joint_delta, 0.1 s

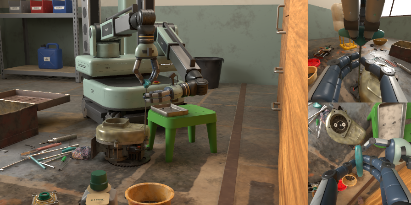R joints 6 97 198 0 -97 -90, 660 -237 356, 0 0 -100, 12 99 0, 10, tips 0 -15 145, 12 13 147, -12 13 146. L joints -14 72 265 87 -79 -17, 661 -232 288, -8 -99 -11, -100 8 0, 0, tips 0 9 145, 12 -8 146, -12 -7 147. Torso joints 18. Camera 1989 -900 585, -87 45 -21, 46 89 0

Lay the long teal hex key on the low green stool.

R500501500500500500490t500505498i500495499m500495498 L500500500500500500501t500489495i500509496m500510496
